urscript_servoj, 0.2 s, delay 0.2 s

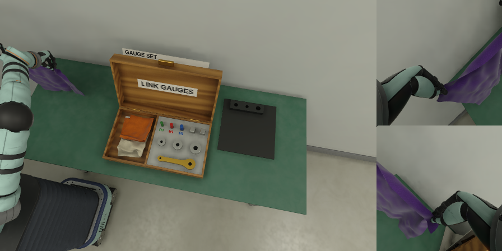R joints 124 41 -119 74 116 -55 72, 635 -106 290, 0 1 -100, 100 0 0, 0, tips 13 32 106, 18 41 105, 6 42 106. L joints 119 44 -108 75 110 -63 74, 634 110 293, 0 0 -100, -100 1 0, 0, tips 9 -43 103, 17 -32 101, 2 -45 107. Torso joints 296. Base. Camera 167 -817 1107, 35 7 -93, 20 -98 0
servoj([2.1703, 0.7218, -2.0800, 1.3002, 2.0287, -0.9513, 1.2500]) # right
rq_move(255) # right
set_thumb([0.013, 0.032, 0.106]) # right
set_index([0.018, 0.041, 0.105]) # right
set_middle([0.006, 0.042, 0.106]) # right
servoj([2.0698, 0.7739, -1.8869, 1.3059, 1.9226, -1.0955, 1.2962]) # left
rq_move(255) # left
set_thumb([0.009, -0.043, 0.103]) # left
set_index([0.017, -0.032, 0.101]) # left
set_middle([0.002, -0.045, 0.107]) # left
set_torso([0.296])
set_base([0.000, 0.000, 0.0000])

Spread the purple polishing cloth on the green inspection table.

servoj([2.1518, 0.7113, -2.0825, 1.2923, 2.0110, -0.9353, 1.2550]) # right
rq_move(254) # right
set_thumb([0.016, 0.060, 0.092]) # right
set_index([0.016, 0.024, 0.097]) # right
set_middle([0.004, 0.032, 0.101]) # right
servoj([2.0536, 0.7673, -1.8908, 1.3053, 1.9021, -1.0783, 1.3023]) # left
set_thumb([0.015, -0.061, 0.093]) # left
set_index([0.016, -0.026, 0.098]) # left
set_middle([0.004, -0.034, 0.101]) # left
